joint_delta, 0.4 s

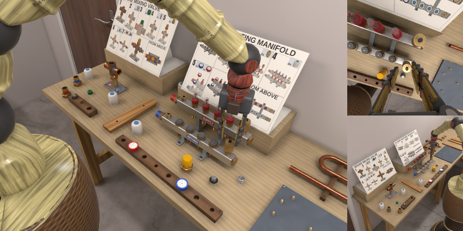R joints 51 24 30 79 0 47 128, 428 -494 158, 0 0 -100, 1 -100 0, 40. Torso joints 312. Base. Camera -201 -558 760, 70 29 -65, 38 -92 0

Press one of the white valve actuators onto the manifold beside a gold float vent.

R432392522602501484288518 B500500500
